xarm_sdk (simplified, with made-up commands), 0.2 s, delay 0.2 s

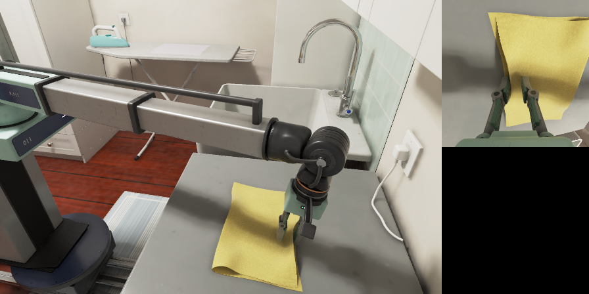R 1010 -292 880, -17 0 -98, -98 0 17, 22. Camera 957 -738 1384, -18 82 -54, 98 20 -2
arm.set_servo_cartesian([1010.0, -292.0, 880.4, 170.0, -0.1, -90.0])
arm.set_gripper_position(196)

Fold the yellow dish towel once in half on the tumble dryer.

arm.set_servo_cartesian([1014.2, -292.3, 890.3, 170.0, -0.1, -90.0])
arm.set_gripper_position(445)
